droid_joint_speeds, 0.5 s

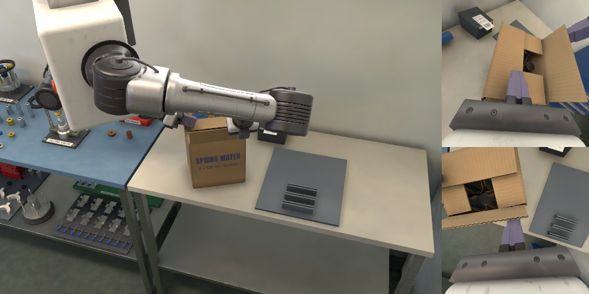R joints 79 26 -122 108 53 -33 24, 419 -22 1145, 11 45 -88, 97 -22 1, 0. L joints -33 18 -21 124 -12 -25 32, 301 141 1114, 84 -31 -46, -22 -95 23, 0. Torso joints 699. Base. Camera -31 -1027 2039, 27 71 -66, 93 -37 -3

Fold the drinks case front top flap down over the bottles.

[0.02, -0.33, 0.08, -0.23, 0.18, -0.05, 0.02, 1.00, 0.00, 0.00, 0.00, 0.00, 0.00, 0.00, 0.00, 1.00, -0.001, 0.000, 0.000, 0.000]
